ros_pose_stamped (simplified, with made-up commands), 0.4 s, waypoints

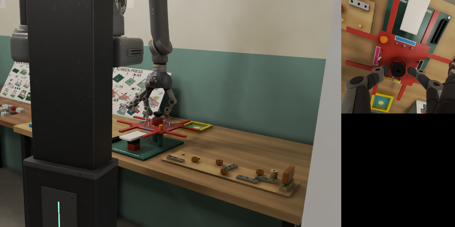R 493 -23 944, 0 0 -100, 0 100 0, 49, tips 0 -37 176, 30 125 157, 0 35 178, -30 124 157. Base. Camera -848 -532 1267, 92 31 -22, 33 -94 5
pose: {position: {x: 0.4934, y: -0.0230, z: 0.9443}, orientation: {x: 0.002, y: -1.000, z: 0.001, w: 0.000}}
gripper: {position: 0.0489}
thumb: {thumb_x: 0.0000, thumb_y: -0.0371, thumb_z: 0.1760}
index: {index_x: 0.0303, index_y: 0.1246, index_z: 0.1569}
middle: {middle_x: 0.0000, middle_y: 0.0350, middle_z: 0.1782}
ring: {ring_x: -0.0303, ring_y: 0.1245, ring_z: 0.1569}
base: {forward: 0.0000, left: 0.0000, turn_left: 0.000}

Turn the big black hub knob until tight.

pose: {position: {x: 0.4922, y: -0.0238, z: 0.9442}, orientation: {x: 0.440, y: -0.898, z: 0.001, w: 0.000}}
gripper: {position: 0.0377}
thumb: {thumb_x: 0.0000, thumb_y: -0.0321, thumb_z: 0.1760}
index: {index_x: 0.0303, index_y: 0.1243, index_z: 0.1578}
middle: {middle_x: 0.0000, middle_y: 0.0301, middle_z: 0.1782}
ring: {ring_x: -0.0303, ring_y: 0.1245, ring_z: 0.1568}
base: {forward: -0.0001, left: 0.0000, turn_left: -0.001}
